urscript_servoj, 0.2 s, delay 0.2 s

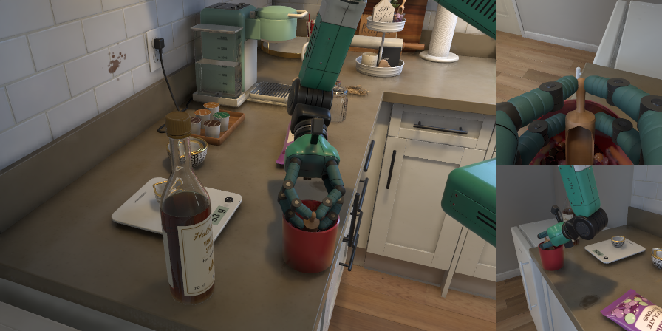R joints -33 55 111 56 72 -80, 239 353 1017, -79 42 -44, 45 89 5, 3, tips 19 -8 146, 18 12 146, -18 19 146, -18 -17 146. Torso joints 928. Camera -212 669 1419, 79 -36 -49, -41 -91 0
servoj([-0.5788, 0.9603, 1.9293, 0.9796, 1.2481, -1.3927])
rq_move(248)
set_thumb([0.019, -0.008, 0.146])
set_index([0.018, 0.012, 0.146])
set_middle([-0.018, 0.019, 0.146])
set_ring([-0.018, -0.017, 0.146])
set_torso([0.928])

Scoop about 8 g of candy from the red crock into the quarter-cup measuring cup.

servoj([-0.6403, 0.8449, 2.0051, 0.9482, 1.0271, -1.3141])
rq_move(255)
set_thumb([0.018, 0.001, 0.142])
set_index([0.018, -0.002, 0.140])
set_middle([-0.018, 0.001, 0.139])
set_ring([-0.018, -0.003, 0.140])
